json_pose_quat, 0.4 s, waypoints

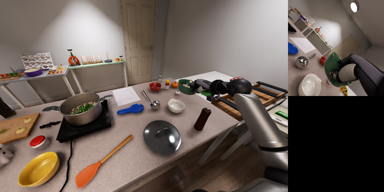R 433 -470 1173, 47 2 -88, 88 -4 46, 0, tips 15 35 104, 18 46 105, 5 42 103, -11 40 101. Base. Head -24 35. Camera 130 -40 1466, 74 -33 -58, -41 -91 0
{"arm": {"position": [0.433, -0.470, 1.173], "rotation": [0.160, 0.700, 0.673, 0.179], "gripper": 0.000, "thumb": [0.015, 0.035, 0.104], "index": [0.018, 0.046, 0.105], "middle": [0.005, 0.042, 0.103], "ring": [-0.011, 0.040, 0.101]}, "base": [0.000, 0.000, 0.000], "head": [-0.424, 0.618]}

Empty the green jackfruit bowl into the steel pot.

{"arm": {"position": [0.468, -0.354, 1.173], "rotation": [0.129, 0.677, 0.696, 0.202], "thumb": [0.014, 0.071, 0.080], "index": [0.015, 0.021, 0.090], "middle": [0.004, 0.034, 0.099], "ring": [-0.009, 0.033, 0.098]}}
